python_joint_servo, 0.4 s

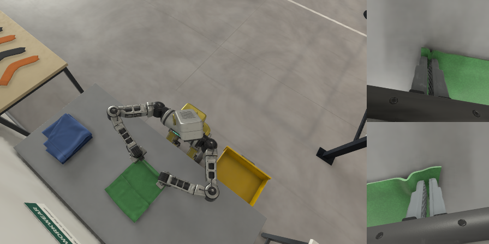R joints 106 41 -102 118 100 -82 -11, 372 -128 816, 1 1 -100, -100 6 -1, 7. L joints 102 38 -98 113 98 -85 -21, 392 118 816, 1 0 -100, 100 -7 1, 4. Torso joints 241. Base. Camera 507 267 2217, -37 -21 -91, -61 79 6
right.servo_j([1.855, 0.711, -1.787, 2.061, 1.744, -1.438, -0.191])
right.gripper.move(0.007)
left.servo_j([1.784, 0.661, -1.718, 1.965, 1.717, -1.488, -0.359])
left.gripper.move(0.004)
torso.move(0.241)
base.move(0.000, 0.000, 0.000)

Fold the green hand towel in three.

right.servo_j([1.887, 0.702, -1.750, 1.989, 1.804, -1.500, -0.251])
right.gripper.move(0.005)
left.servo_j([1.814, 0.640, -1.684, 1.899, 1.770, -1.543, -0.389])
left.gripper.move(0.000)
